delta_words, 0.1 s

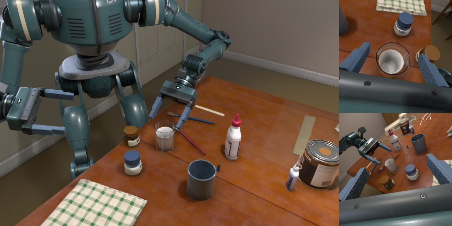R -268 416 603, 98 19 9, 5 22 -97, 110. L -10 525 723, -44 59 -68, -84 0 54, 90. Camera 633, 0 57 82, 100 0 0

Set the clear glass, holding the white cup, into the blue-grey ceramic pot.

R right 0 L left 4 down 14 near 5 tipaway 0 close 4
